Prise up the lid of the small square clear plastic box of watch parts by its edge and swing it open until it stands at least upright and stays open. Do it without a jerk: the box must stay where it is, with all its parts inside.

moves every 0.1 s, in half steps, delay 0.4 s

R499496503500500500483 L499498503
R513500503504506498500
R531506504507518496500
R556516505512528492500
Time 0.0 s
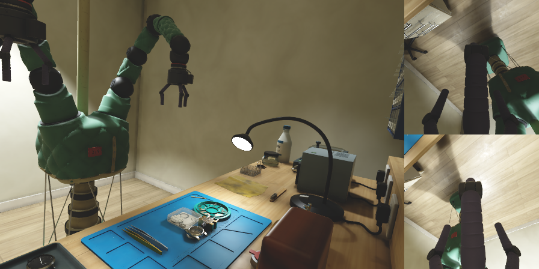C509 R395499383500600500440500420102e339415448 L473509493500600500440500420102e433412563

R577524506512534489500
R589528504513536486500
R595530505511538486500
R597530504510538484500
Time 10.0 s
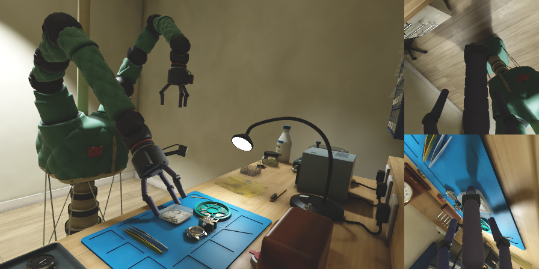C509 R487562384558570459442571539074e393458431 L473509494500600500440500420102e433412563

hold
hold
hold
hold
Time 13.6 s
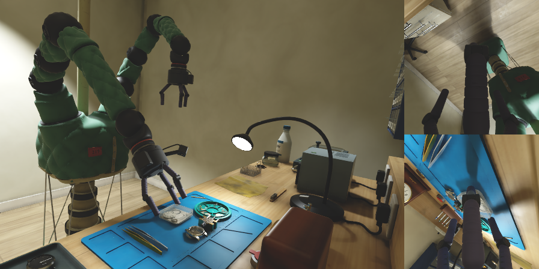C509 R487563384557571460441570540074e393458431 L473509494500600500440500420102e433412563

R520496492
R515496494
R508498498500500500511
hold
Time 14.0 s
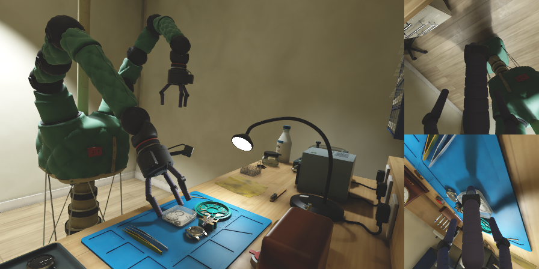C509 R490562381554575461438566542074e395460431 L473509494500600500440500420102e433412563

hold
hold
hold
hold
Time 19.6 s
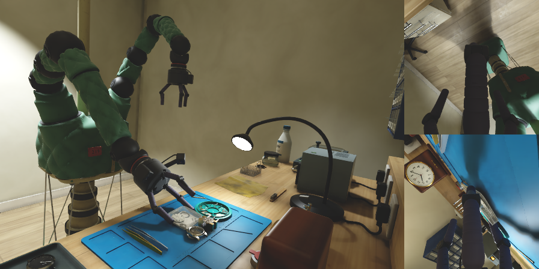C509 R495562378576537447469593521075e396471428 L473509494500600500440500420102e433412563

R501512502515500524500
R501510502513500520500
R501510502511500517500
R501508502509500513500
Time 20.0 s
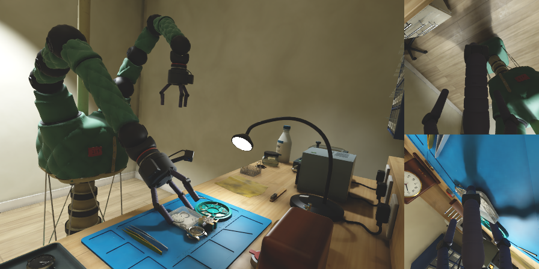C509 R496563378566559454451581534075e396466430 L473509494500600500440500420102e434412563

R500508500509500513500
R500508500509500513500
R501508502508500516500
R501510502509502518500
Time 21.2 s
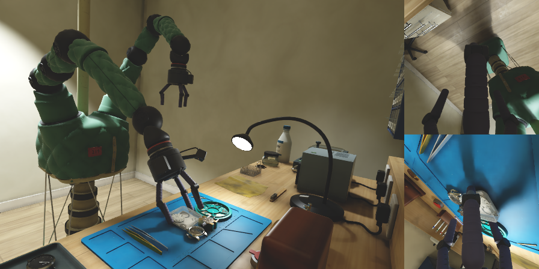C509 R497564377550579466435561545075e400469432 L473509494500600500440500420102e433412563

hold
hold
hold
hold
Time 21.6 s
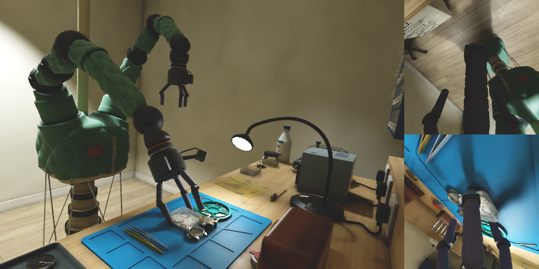C509 R497564377549580466434560545075e400469432 L473509494500600500440500420102e433412563

hold
hold
hold
hold
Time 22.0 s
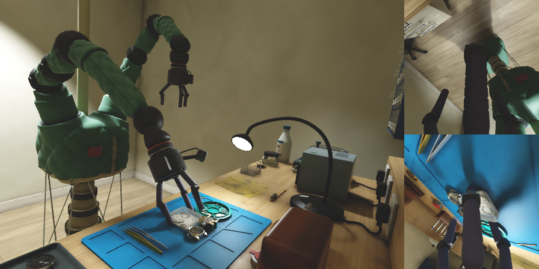C509 R497564377549580466434560545075e400469432 L473509494500600500440500420102e433412563

hold
hold
R497504508497500499500
R496502509496500497500
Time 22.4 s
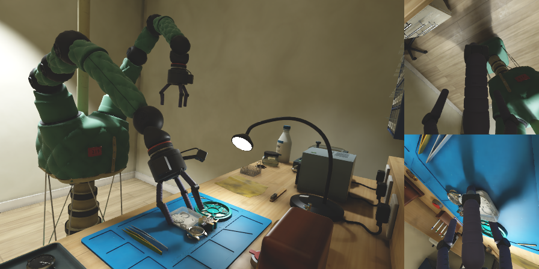C509 R497564377549580466434560545075e400469432 L473509494500600500440500420102e433412563

R496502509495500496500
R494500510497500495510
hold
R496500509498500496500
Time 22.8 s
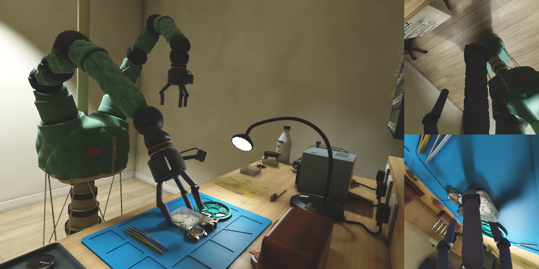C509 R497564377550580466434560545075e400469432 L473509494500600500440500420102e433412563

hold
R496500506
hold
hold
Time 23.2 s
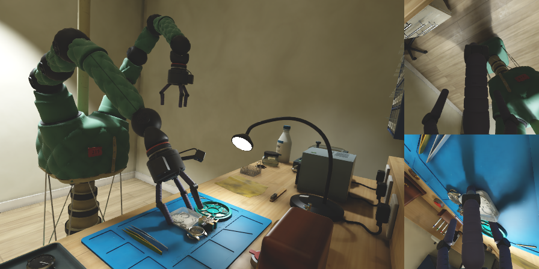C509 R497564377552578464436563544075e400468432 L473509494500600500440500420102e433412563

hold
hold
hold
hold
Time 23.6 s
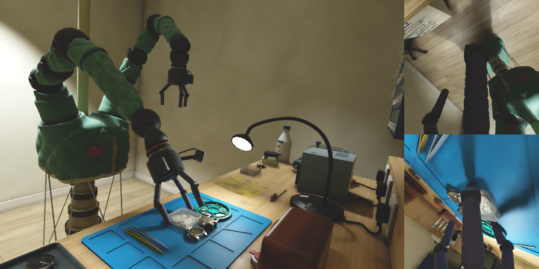C509 R497564377552577463437564544085e399467432 L473509494500600500440500420102e433412563

hold
hold
hold
R494492501495500496500
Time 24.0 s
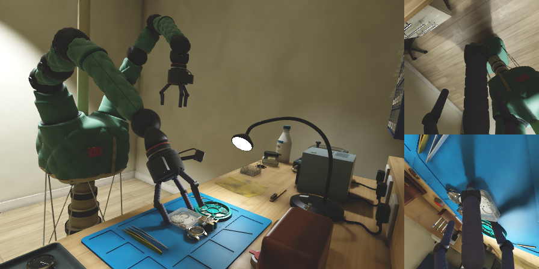C509 R497564377552577463437564544085e399467432 L473509494500600500440500420102e433412563

R491488505493498490500e487500502 Le504502494
R488484504490498485500
R488482508488498481500
R488484513487498480500
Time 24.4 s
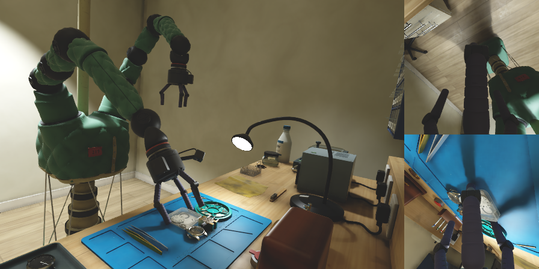C509 R497564377552577463437564544085e399467432 L473509494500600500440500420102e433412563

R486490516486498478500e462542540
R487500518487498480500
R489502514486498478500
R490504512486500478500
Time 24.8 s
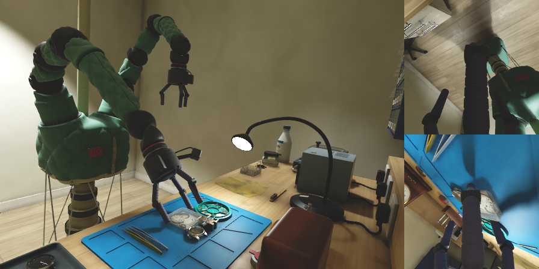C509 R496562377558571460441570540085e397467432 L473509494500600500440500420102e433412564

R490502512486500478500e461602569
R491498509486500478500e465594563
R490496507486500480500e472586555
R491496505486500480500e476568541
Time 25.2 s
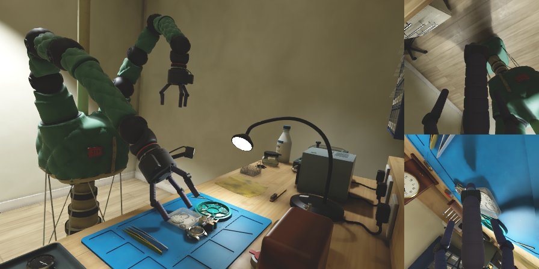C509 R495561378565562456448578535085e391474439 L473509494500600500440500420102e434411563

R493498504486500480496e484552526
R496498505483500475500e493536508
R498498505479500468500
R503498505477498464500e504528487
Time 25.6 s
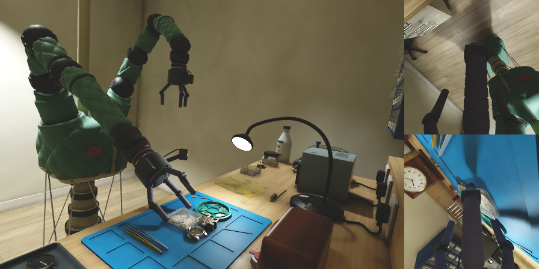C509 R494561379572550451459587528085e385488449 L473509494500600500440500420102e434411563

R505500504480498465500e511530481
R505500502484498472500
R501502502489498483496e513520482
R501502502
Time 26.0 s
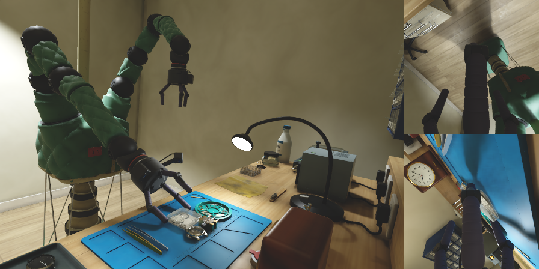C509 R493562379576538447468593521085e383494452 L473509494500600500440500420102e434411563

R498504501e510500484
R498504501499500498500e508502489
Re508500489
hold
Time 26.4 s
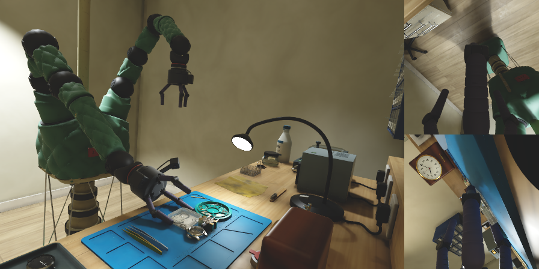C509 R494562379581520445484598511077e384498450 L473509494500600500440500420102e434411563

hold
hold
hold
R498504501501500502481
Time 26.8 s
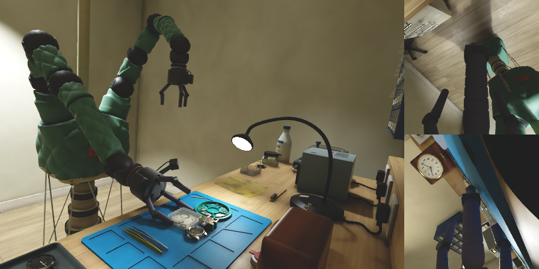C509 R494563379582518445485598510077e385498448 L473509494500600500440500420102e434411563

Re505500493
R498504501502500504500
Re507490487
hold
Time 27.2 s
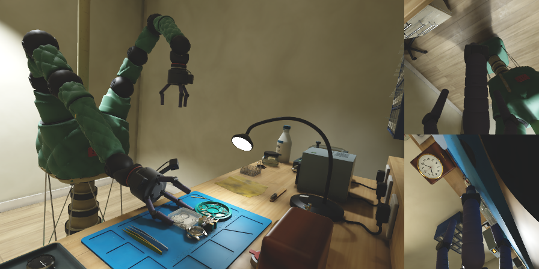C509 R494563379582518445485598510077e385497448 L473509494500600500440500420102e434411563

hold
hold
R498502501502500504500
R500502500506502512500
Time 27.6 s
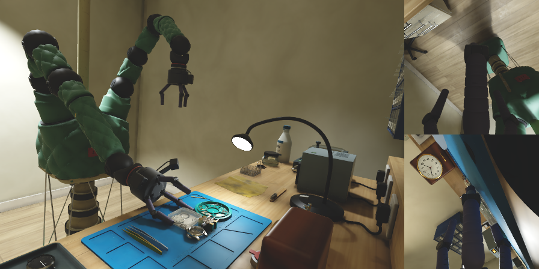C509 R494563379582518445485598510076e385496447 L473509494500600500440500420102e434411563

R502504499514502522500
R504504498520502530500
R503506496523500536500
R503510496526500538500
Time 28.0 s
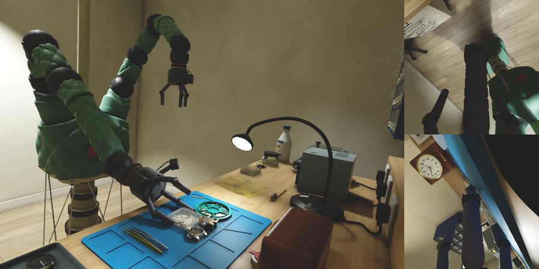C509 R494563379581519445484598510075e386495446 L473509494500600500440500420102e434411563

R501512497527500540500
R502514499526500538500
R502512499524500535500
R501512502517498525500
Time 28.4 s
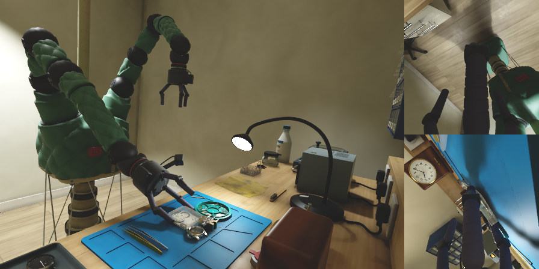C509 R495562379577534447471594519075e386490446 L473509494500600500440500420102e434411563

R499512503513498516500
hold
hold
R496510505
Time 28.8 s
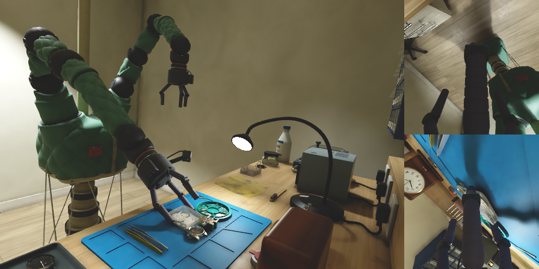C509 R496562378569554452455584530075e389481443 L473509494500600500440500420102e434411563

hold
hold
hold
hold
